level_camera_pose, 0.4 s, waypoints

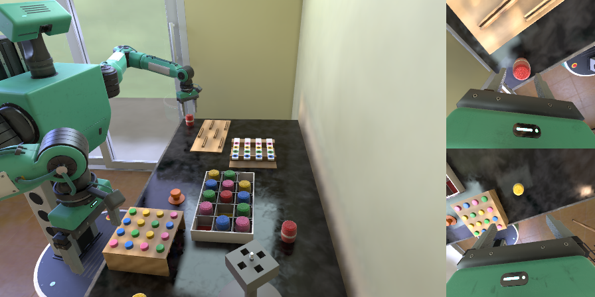R -268 443 390, 0 100 0, -28 0 -96, 110. L -205 607 1413, 0 100 -1, -78 -1 -63, 63. Base. Camera 684, -2 51 86, 100 4 0
R433611347500600500472500404110 L449652603500600499422499437063 B500500500

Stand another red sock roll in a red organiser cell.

L449657603500600500423500436063
